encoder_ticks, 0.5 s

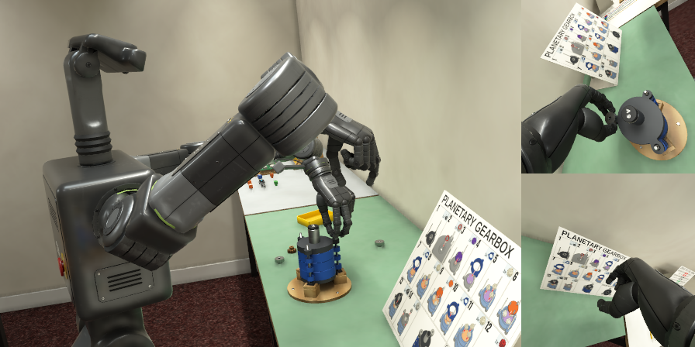R joints 142 45 -112 116 -88 102 -74, 416 -241 352, 0 0 -100, 70 -71 0, 21, tips 15 22 124, 15 72 126, 6 44 74, -10 40 66, -22 39 59. L joints 86 27 -82 76 106 -64 -41, 531 34 142, 0 1 -100, -8 100 1, 18, tips 14 -28 125, 24 -60 126, 6 -62 126, -10 -43 56, -22 -42 51. Torso joints 294. Base. Camera -137 -1047 628, 40 88 -24, 89 -44 -12
3668,2560,774,3370,1043,3203,1207,21,15,22,124,15,72,126,6,44,74,-10,40,66,-22,39,59,3024,2353,1116,2915,3256,1315,1580,18,14,-28,125,24,-60,126,6,-62,126,-10,-43,56,-22,-42,51,294,0,0,2048

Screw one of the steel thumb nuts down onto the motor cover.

3669,2559,774,3370,1044,3204,1208,21,15,21,124,15,71,126,6,44,74,-10,40,66,-21,39,59,3019,2196,1173,2621,3350,1005,1081,4,15,-41,121,22,-50,123,6,-57,123,-10,-42,56,-22,-42,51,294,0,0,2048
